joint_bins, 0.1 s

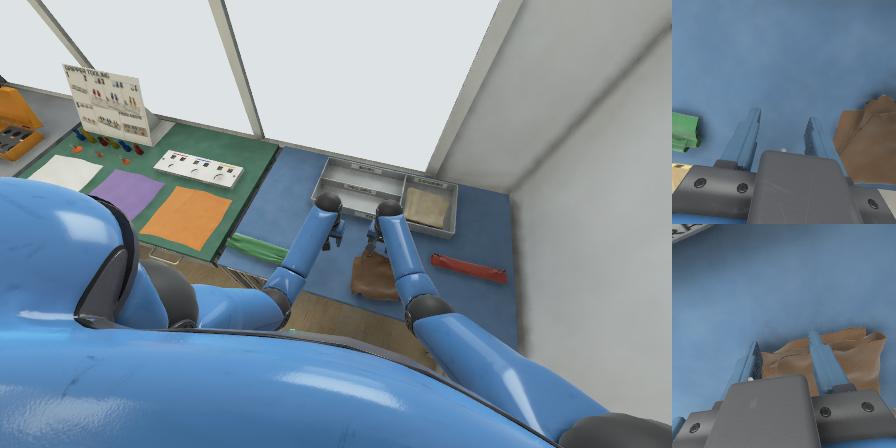R joints -24 25 60 0 -85 32, 536 -11 49, 0 -1 -100, -14 -99 1, 54. L joints -7 9 88 0 -97 8, 489 161 79, 0 -1 -100, 1 -100 1, 51. Torso joints 808. Base. Camera 95 20 897, 49 15 -86, 29 -96 0

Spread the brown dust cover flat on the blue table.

128 128 126 129 130 129 137 128 128 128 128 128 128 139 128 128 128 128
